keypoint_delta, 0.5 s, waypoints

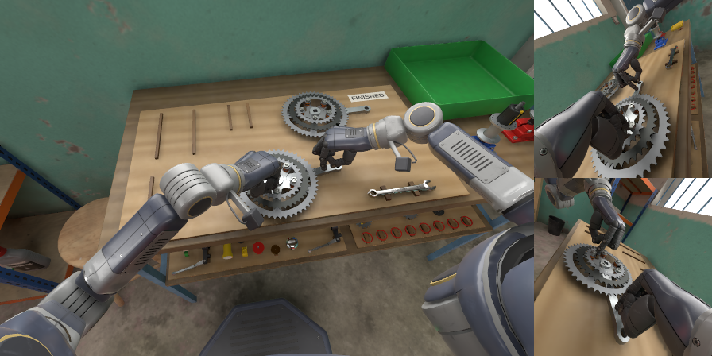R 140 506 382, -35 94 -1, -91 -33 24, 0, tips 21 44 81, 19 37 119, 6 44 74, -10 40 66, -23 39 60. L 16 486 308, 28 94 19, -62 33 -72, 0, tips 21 -45 80, 18 -43 122, 6 -44 74, -10 -40 67, -22 -39 60. Base. Camera 537, 0 83 56, 100 0 0

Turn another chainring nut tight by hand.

R500510500501501499501501499t500500500i498510505m500500500r500500500l500500500 L498500476502501500502500500t500500501i499496502m500500500r500500500l500501500 B500500500
